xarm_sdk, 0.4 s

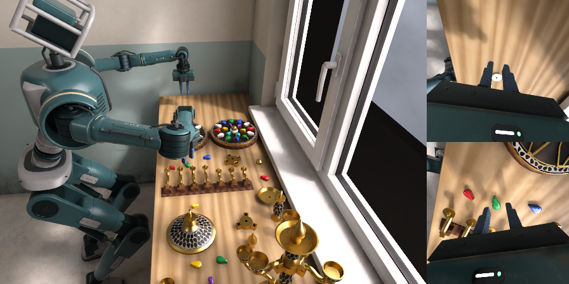R 416 -133 731, 0 0 -100, 85 52 0, 34. L 554 364 783, 1 -1 -100, 94 -35 1, 21. Base. Camera 158 -1090 1505, 30 76 -57, 93 -36 0
right.set_servo_cartesian([416.0, -132.8, 731.4, 179.9, -0.1, 121.3])
right.set_gripper_position(263)
left.set_servo_cartesian([553.9, 363.6, 782.7, 179.3, 0.1, 69.7])
left.set_gripper_position(162)
base.move(0.0, 0.0, 0.0)

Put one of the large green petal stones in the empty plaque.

right.set_servo_cartesian([416.9, -134.4, 728.9, 180.0, -0.1, 121.4])
left.set_servo_cartesian([553.9, 363.6, 782.8, 179.3, 0.1, 69.7])
base.move(0.0, -0.1, 0.0)
